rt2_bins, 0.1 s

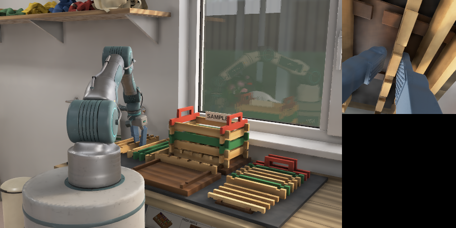R 491 592 41, 15 7 -99, -33 94 1, 20. Base. Camera -356 -987 526, 54 82 -18, 84 -55 1

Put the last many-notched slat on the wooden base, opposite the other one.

0 128 128 128 128 128 128 198 128 128 128
